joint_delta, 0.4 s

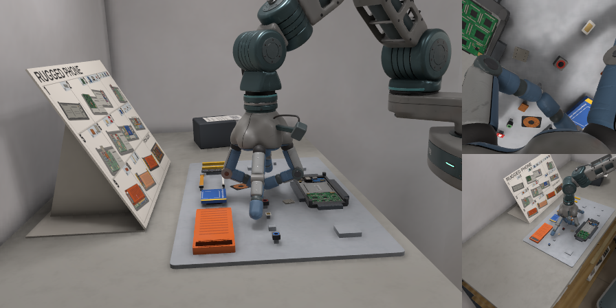R joints 39 -77 40 89 0 51 42, 537 166 14, 0 0 -100, 100 -8 0, 0, tips 0 -9 128, 125 0 137, 0 9 128, -127 0 136. Torso joints 537. Camera 524 933 286, 9 -97 -24, -100 -8 -4

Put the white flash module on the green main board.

R500492454516500529563500t500503496i500500500m500493494r500500500
